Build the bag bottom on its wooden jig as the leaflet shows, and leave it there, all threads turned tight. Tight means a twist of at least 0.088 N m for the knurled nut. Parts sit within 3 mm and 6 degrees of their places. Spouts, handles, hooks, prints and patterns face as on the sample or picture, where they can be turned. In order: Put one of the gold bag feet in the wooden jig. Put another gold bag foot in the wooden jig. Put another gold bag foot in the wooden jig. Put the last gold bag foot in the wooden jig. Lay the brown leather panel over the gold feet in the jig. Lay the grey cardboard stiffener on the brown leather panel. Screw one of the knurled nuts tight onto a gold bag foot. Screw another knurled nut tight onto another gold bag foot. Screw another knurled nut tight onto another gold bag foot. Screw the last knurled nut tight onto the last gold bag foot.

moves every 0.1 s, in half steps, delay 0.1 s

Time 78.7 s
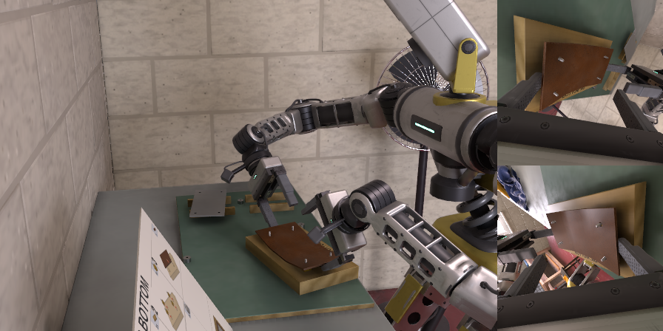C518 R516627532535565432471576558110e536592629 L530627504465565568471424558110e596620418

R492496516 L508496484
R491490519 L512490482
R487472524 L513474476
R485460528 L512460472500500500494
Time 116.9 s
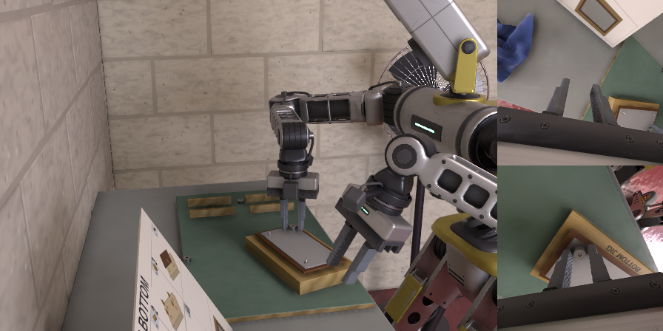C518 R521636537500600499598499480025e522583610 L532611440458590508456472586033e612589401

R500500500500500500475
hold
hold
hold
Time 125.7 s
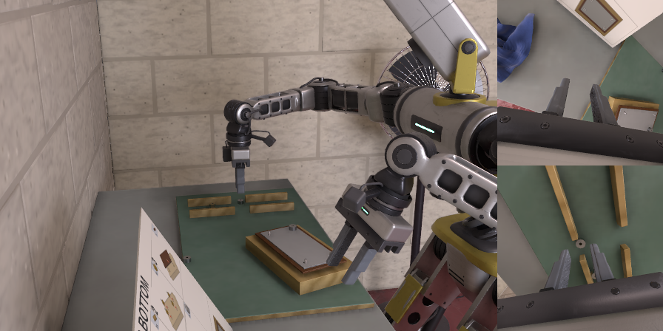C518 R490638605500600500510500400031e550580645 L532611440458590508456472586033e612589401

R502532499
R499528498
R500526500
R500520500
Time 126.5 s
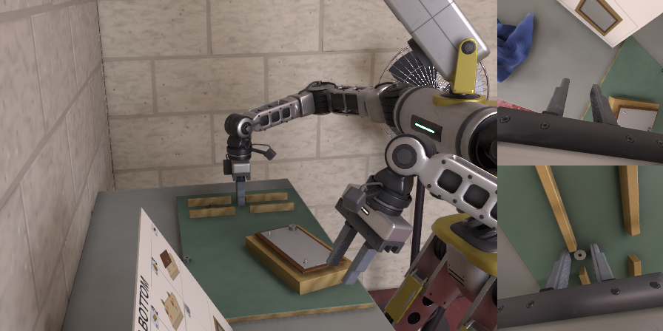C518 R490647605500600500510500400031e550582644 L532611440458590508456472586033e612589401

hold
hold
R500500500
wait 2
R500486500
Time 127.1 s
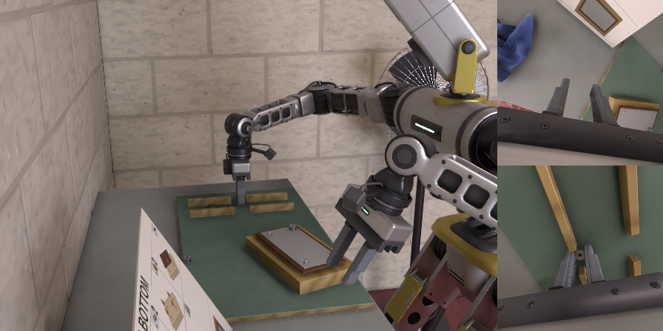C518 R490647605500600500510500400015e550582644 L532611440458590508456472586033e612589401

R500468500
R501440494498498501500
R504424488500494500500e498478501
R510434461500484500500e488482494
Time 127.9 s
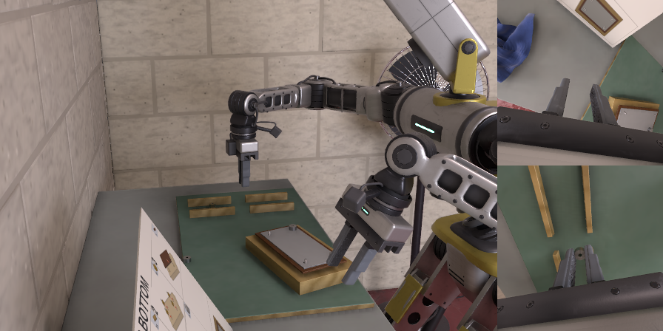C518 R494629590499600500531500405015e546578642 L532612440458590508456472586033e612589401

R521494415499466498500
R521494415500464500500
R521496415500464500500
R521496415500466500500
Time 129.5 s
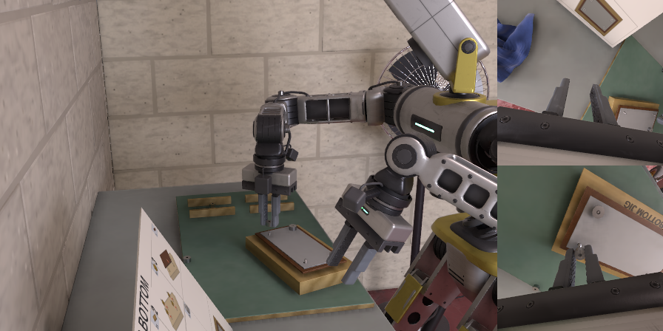C518 R508631531500600500591500458015e519581602 L532611440458590508456472586033e612589401

hold
R501504502500494500500
R501510502500488500500
R500514500500488500500
R502514499500488500500
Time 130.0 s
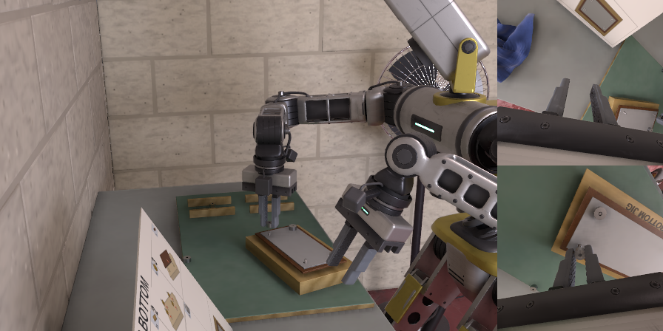C518 R508632531500600500593500462015e519582602 L532611440458590508456472586033e612589401

hold
hold
hold
hold
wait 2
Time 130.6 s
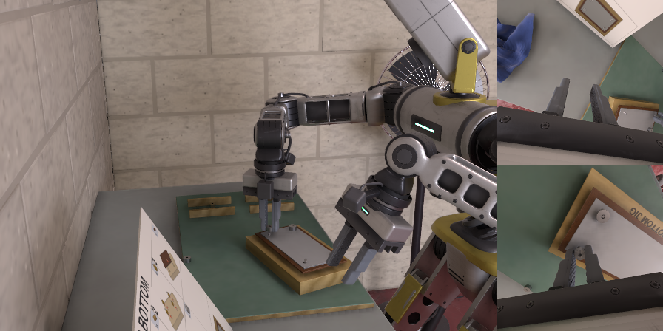C518 R508633531500600500595500467015e519583602 L532611440458590508456472586033e612589401

R498500501
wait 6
R499506498
R499510498
R502512499
R500512500
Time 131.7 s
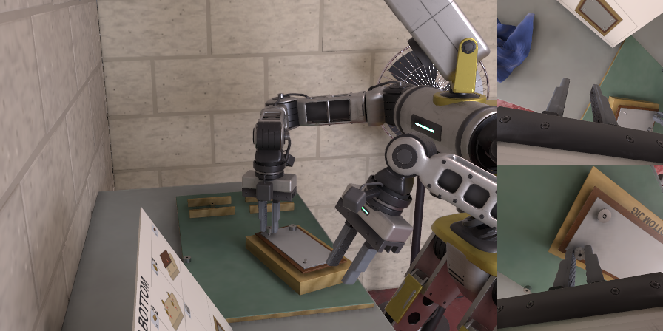C518 R508635531500600500595500467015e519583602 L532611440458590508456472586033e612589401

R500510500
hold
hold
R500502500500546500500
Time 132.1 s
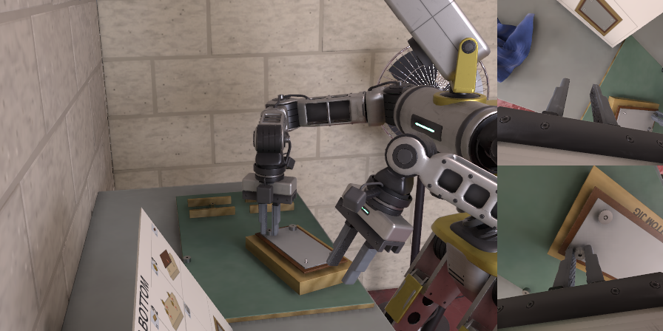C518 R508636531500600500595500467015e519584602 L532611440458590508456472586033e612589401

R500502500498592501500
R500502500498610501500
R500502500499612498500
R500502500499610498500
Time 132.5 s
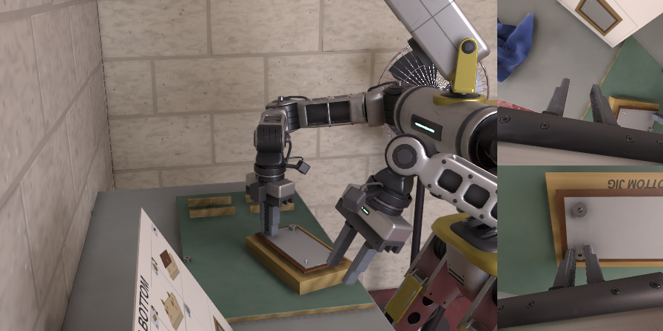C518 R508636531499600500556500417015e520585602 L532611440458590508456472586033e612589401

R500502500500610500500
R500502500500612500500
R500502500500612500500
R500502500500610500500
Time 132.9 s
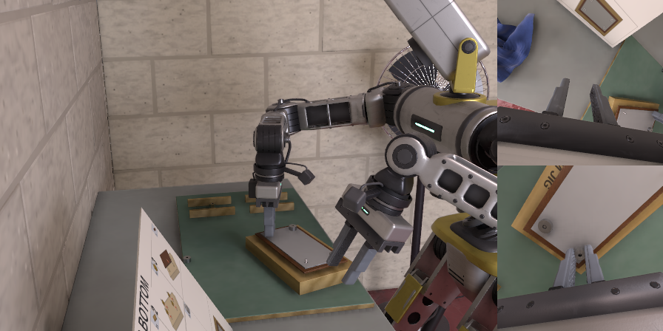C518 R508636531500600500475500403015e520587602 L532611440458590508456472586033e612589401

R500502500500610500500
R500502500500610500500
R500502500500610500500
R500502500500610500500
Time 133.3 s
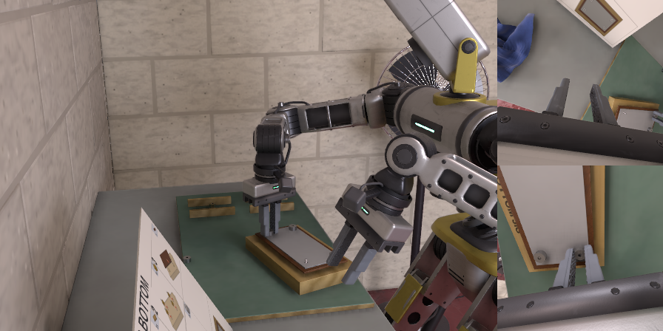C518 R508636531500600500412500453015e520589601 L532611440458590508456472586033e612589401

R500502500500610500500
R500502500500610500500
R500502500500610500500
R500502500500610500500
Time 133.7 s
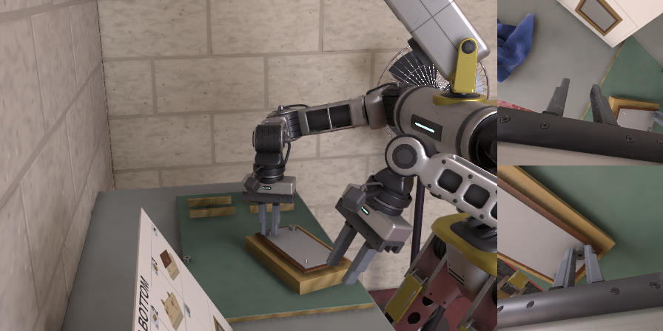C518 R508636531500600500403500524015e520591601 L532611440458590508456472586033e612589401

R500502500500612500500
R500502500500612500500
R500502500500610500500e500504497
R500502500500610500500e498490504
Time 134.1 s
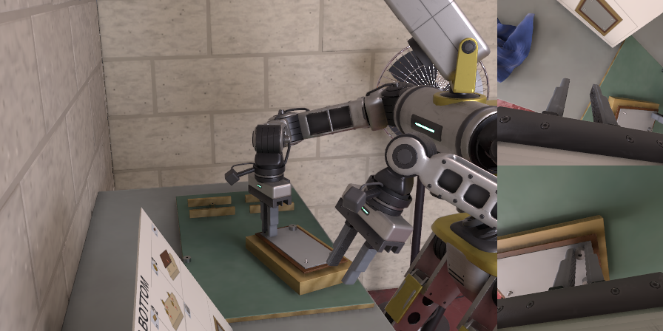C518 R508636531500600500453500588015e521594601 L532611440458590508456472586033e612589401

R500502500500610500500
R500502500500610500500
R500502500500610500500
R500502500500610500500
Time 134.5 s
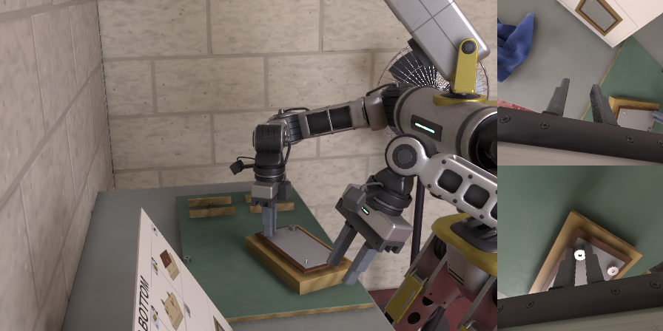C518 R508636531500600500543500590015e521594601 L532611440458590508456472586033e612589401

R500502500500610500500
R500502500500610500500
R500502500500602500500
R500502500500564500500
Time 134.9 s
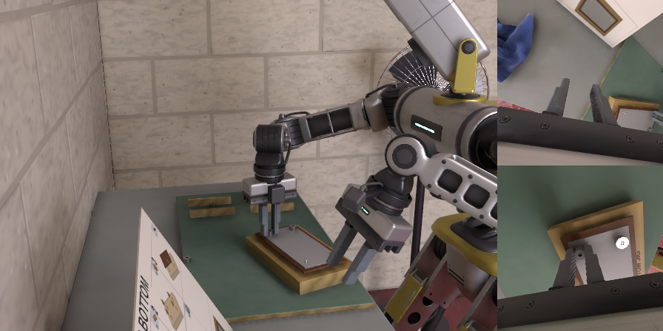C518 R508636531500600500596500529015e522597600 L532611440458590508456472586033e612589401

hold
R500502500500504500500
hold
hold
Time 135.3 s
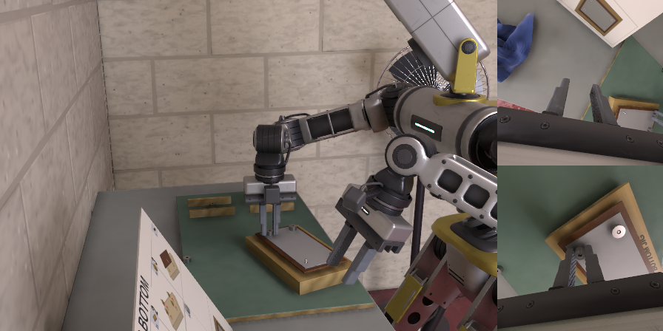C518 R508636531500600500599500510015e522598600 L532611440458590508456472586033e612589401

R500502500500498500510
hold
hold
hold
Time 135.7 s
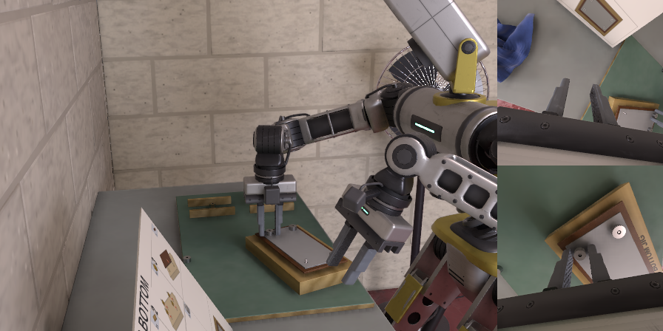C518 R508636531500600500599500511025e522598600 L532611440458590508456472586033e612589401

R500498500500492500500
R500498500500454500500
R500500500500412500500
R500500500500394500500
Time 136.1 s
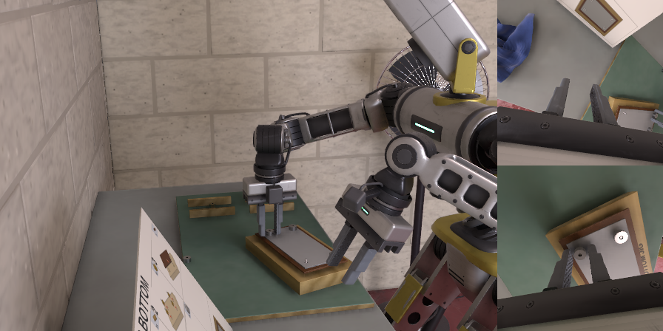C518 R508636531500600500594500534025e522597600 L532611440458590508456472586033e612589401

R500500500500390500500
R500500500500390500500
R500500500500390500500
R500500500500390500500
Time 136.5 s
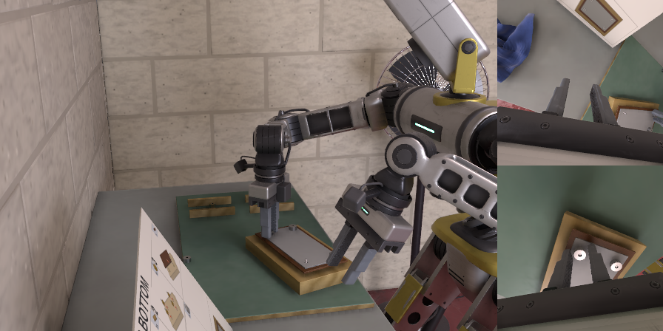C518 R508636531500600500548500588025e521594601 L532611440458590508456472586033e612589401

R500500500500390500500
R500500500500390500500
R500500500500390500500
R500500500500390500500
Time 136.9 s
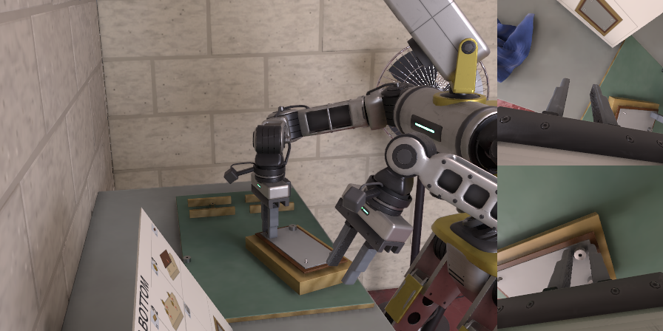C518 R508636531500600500457500590025e521592601 L532611440458590508456472586033e612589401

R498500501500390500500
R498498501500388500500
R500500500500388500500
R500500500500390500500
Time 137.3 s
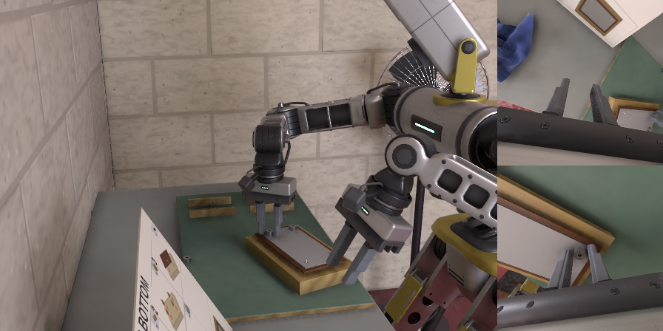C518 R508636531500600500408500539025e520589601 L532611440458590508456472586033e612589401

R500500500500390500500
R500500500500390500500
R500500500500390500500
R500500500500390500500
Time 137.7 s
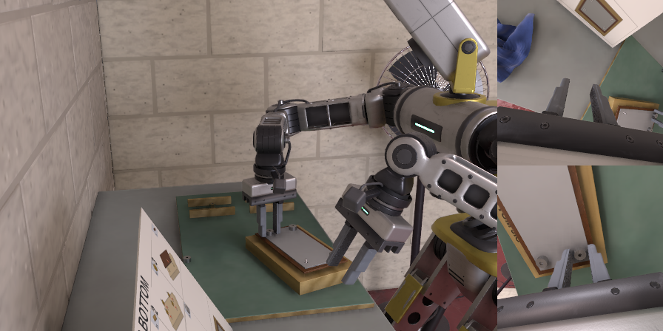C518 R508636531500600500414500448025e520587602 L532611440458590508456472586033e612589401

R500500500500390500500
R500500500500390500500
R500500500500390500500
R500500500500390500500
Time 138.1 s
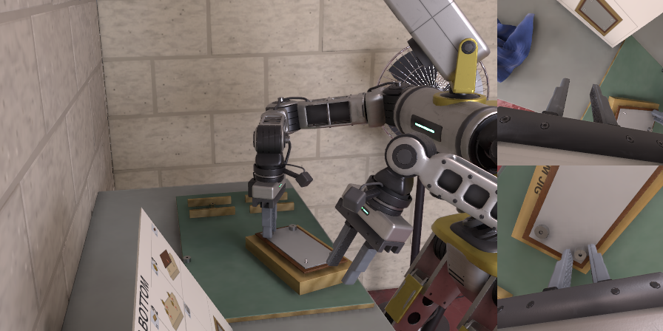C518 R508636531500600500481500402025e520586602 L532611440458590508456472586033e612589401

R500500500500390500500
R500500500500390500500
R502500499500390500500
R502500499500390500500
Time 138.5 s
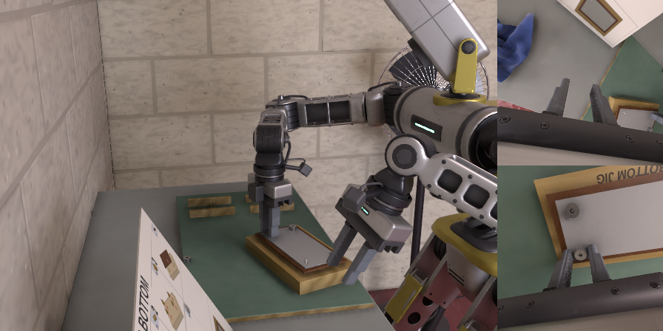C518 R508636531500600499560500420025e519584602 L532611440458590508456472586033e612589401

R500500500500396500500
R500500500500436500500
R500500500501478502500
hold
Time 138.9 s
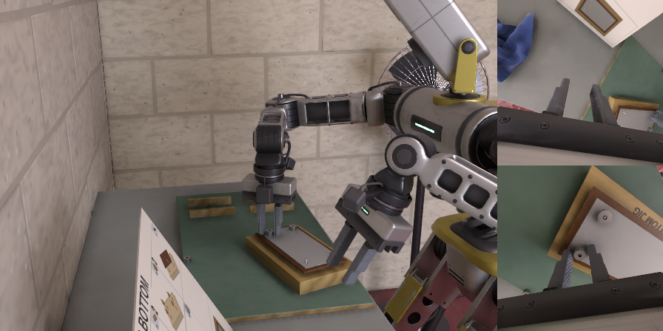C518 R508636531500600499594500467025e519583602 L532611440458590508456472586033e612589401

R500500500500500500475
hold
hold
hold
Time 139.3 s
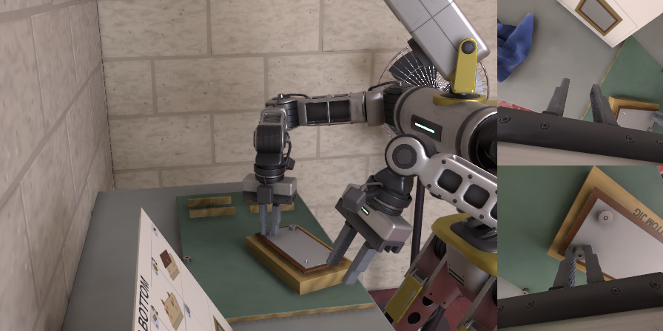C518 R508636531500600500595500468015e519583602 L532611440458590508456472586033e612589401

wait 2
R500500500500546500500
R500500500500592500500e500500500
R500500500500608500500
R500500500500610500500
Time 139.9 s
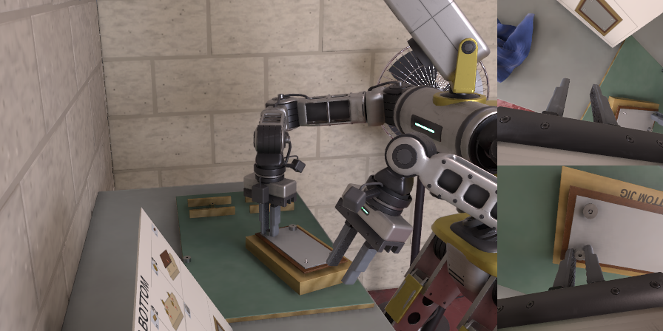C518 R508636531500600500578500438015e519583602 L532611440458590508456472586033e612589401

R500500500500610500500
R500500500500610500500
R500500500500612500500
R500500500500612500500
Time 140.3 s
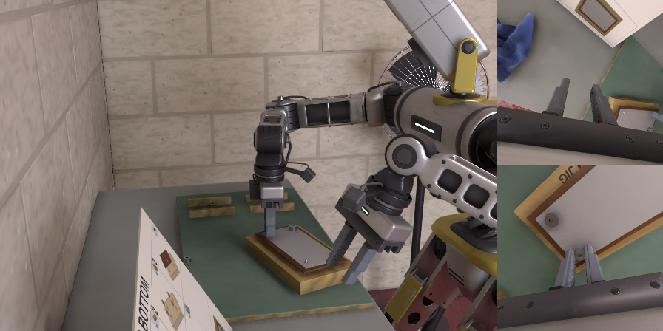C518 R508636531500600500496500400015e519585602 L532611440458590508456472586033e612589401

R500500500498610501500
R500500500498610501500
R500500500500610500500
R500500500500610500500
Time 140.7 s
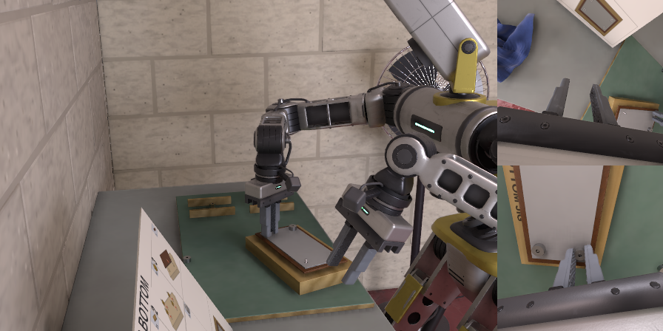C518 R508636531499600500423500436015e520587602 L532611440458590508456472586033e612589401

R500500500500610500500
R500500500500610500500
R500500500500610500500
R500500500500610500500e500502500
